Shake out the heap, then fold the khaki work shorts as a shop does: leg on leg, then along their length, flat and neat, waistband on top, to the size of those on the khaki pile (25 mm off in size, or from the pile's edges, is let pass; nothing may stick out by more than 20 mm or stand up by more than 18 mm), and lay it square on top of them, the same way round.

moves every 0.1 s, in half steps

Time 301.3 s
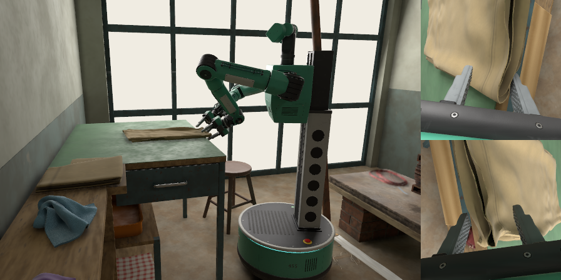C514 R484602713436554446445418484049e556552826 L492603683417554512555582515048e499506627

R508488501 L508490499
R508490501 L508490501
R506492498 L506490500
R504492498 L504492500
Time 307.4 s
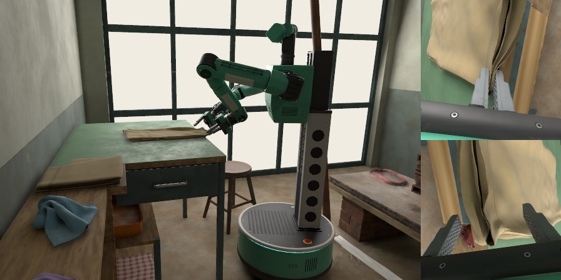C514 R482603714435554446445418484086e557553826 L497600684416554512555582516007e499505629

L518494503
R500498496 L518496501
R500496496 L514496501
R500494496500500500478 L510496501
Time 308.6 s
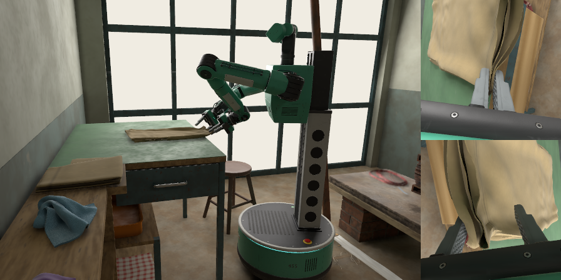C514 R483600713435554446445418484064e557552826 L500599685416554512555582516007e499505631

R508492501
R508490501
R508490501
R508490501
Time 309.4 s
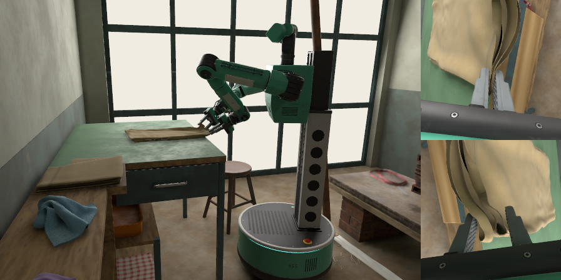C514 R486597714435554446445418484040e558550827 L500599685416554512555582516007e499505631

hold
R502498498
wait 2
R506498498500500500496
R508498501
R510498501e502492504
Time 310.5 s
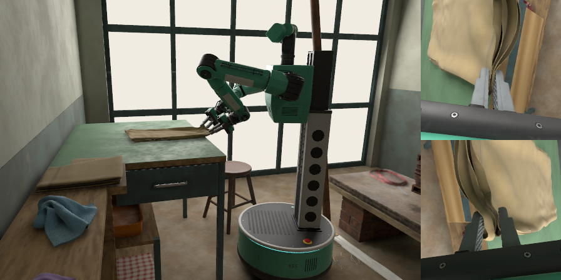C514 R488598715435554446444418485022e560550828 L500599685416554512555582516007e499505631

R508502501
R506502498
R504502498
hold
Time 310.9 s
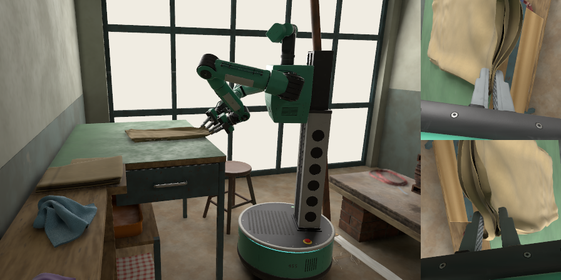C514 R489599715435554446444418485022e560550828 L500599685416554512555582516007e499505631

hold
hold
R502500498500500502490
R502502498
R504502498
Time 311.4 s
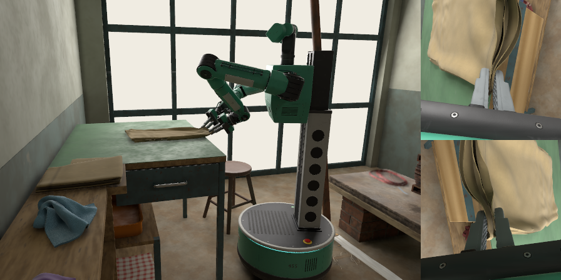C514 R489599715435554446445418485012e561551829 L500599685416554512555582516007e499505631

R504502498502500500494
R504502500502500500494
hold
R504500498
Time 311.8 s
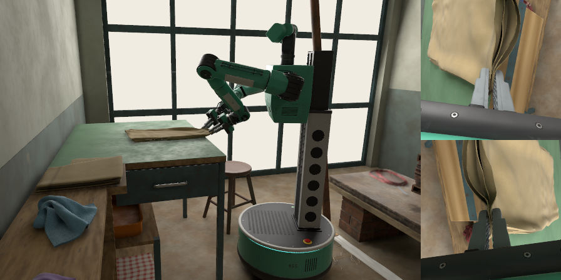C514 R489600715435554446445418484006e561551829 L500599685416554512555582516007e499505631

R504500498
hold
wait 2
R504496498 L504496498
R506490498 L506492500
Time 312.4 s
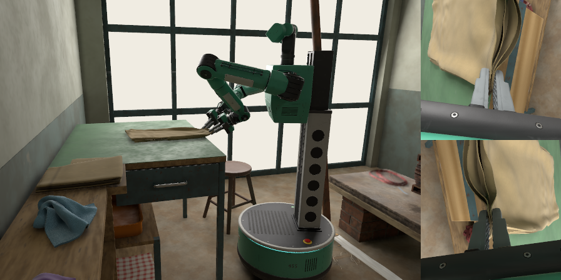C514 R490600715435554446445418484006e561551829 L500599685417554512555582516007e499505631

R510482501 L508484501500500498500
R512474501500500498500 L510478501
R514468501 L510472499
R516464503 L512470501e504476496
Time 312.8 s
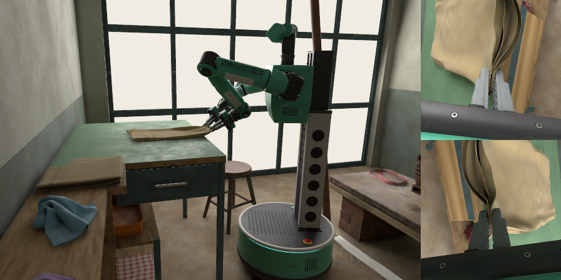C514 R492594716436555446444419484006e562548830 L502594685417555512556581516007e500502630

R516462503 L512468501e506474496
R516460501 L512466503502500500500e506472494
R514460501500500498500 L510466501
R510460501 L510466499500500498500
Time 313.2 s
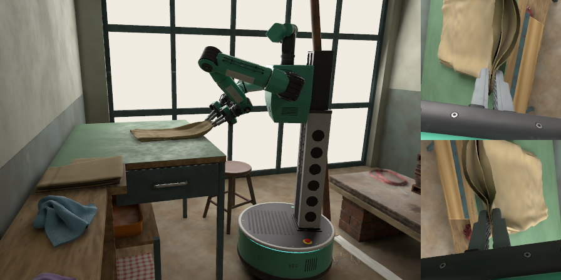C514 R495586717436555446443419484006e564543832 L504588686417555513556581516007e501497629

R510464501500500494500 L508466499500500494500
R510464501503500492500 L508464501503500490500
R510462501503500490500 L508464501503500490500
R510460501503500490500 L508462499503502490500
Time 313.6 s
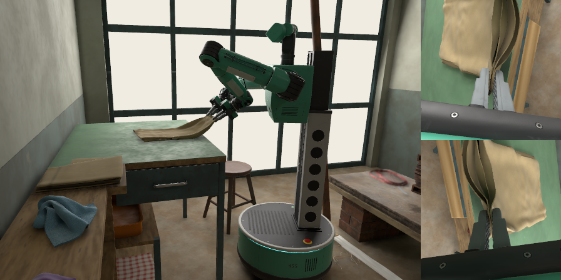C514 R497579717440560447439423483006e564538832 L505581686421560513562577517007e503491623

R508458501503502488500 L508460499503502490500e513464459
R506458500505502488500 L508460501505500488500e515464459
R506458498505500490500 L506458500505500488500
R506460498503500490500 L506458498503502490500
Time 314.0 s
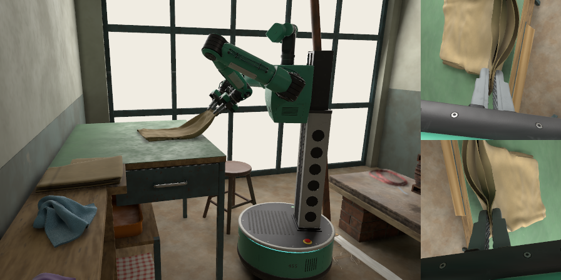C514 R498571718444566449433429481006e562531832 L506572686426566516568571519007e506484615

R506460498503502488500 L506460498503502490500
R504460500503502488500 L506460498503500490500
R502458500503500490500 L504458498503500488500
R502456498505500490500e490466493 L502456500503500488500e519476457
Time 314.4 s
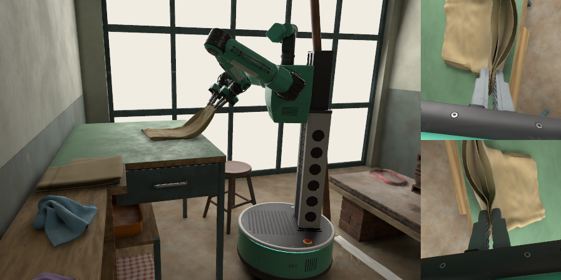C514 R499562718450571451427435481006e561525832 L507563687432571517574565520007e509479606

R502454498505500490500 L502456498503500490500e521476459
R500452498503500490500 L502454498503500490500e521478459
R500452498503500488500 L502452498503500488500e519484457
R500454498503500488500 L500454498503500488500e519486459
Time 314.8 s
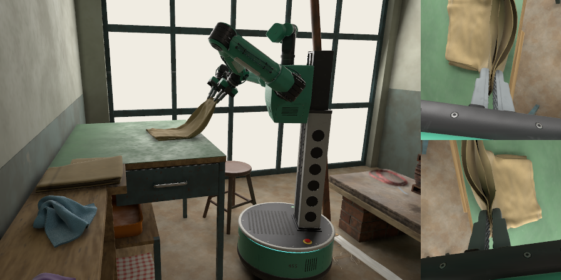C514 R499553718456576452422441479006e559518830 L507554687438576519579558521007e514474598

R500460498503500490500 L500460496503500490500
R500464498503500490500 L500466498505500490500
R500474498503502488500 L502474498505500490500
R502484498505500490500 L502484498503500490500
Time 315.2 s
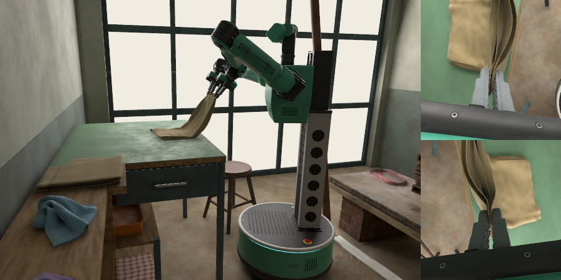C514 R499547718462580454417448478006e556514828 L507548687444580521583552522007e517473591

R502492498502500494500 L502492498
L504496500500500498500
hold
L502498498
hold
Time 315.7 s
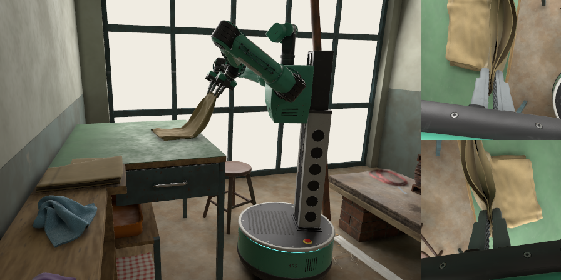C514 R499546718464581454416450478006e556513827 L507547687446581521584550522007e517473590

R502496498
hold
hold
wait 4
R508498499502502498500 L506498498500502496500
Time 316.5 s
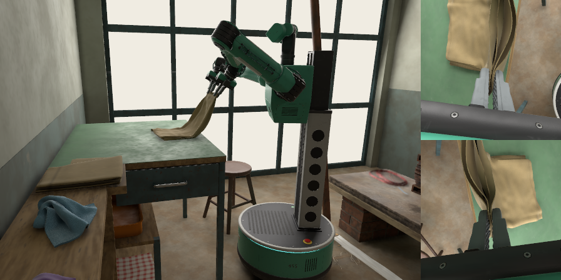C514 R499546718463581454416450478006e556513827 L507547687446581521584550522007e517473590

R512498499502504494500 L512498497502504494500
R520496497502504494500 L516498497502504494500
R526496498502504494500 L522498495502504494500
R532496500503502492500 L526498496501504492500
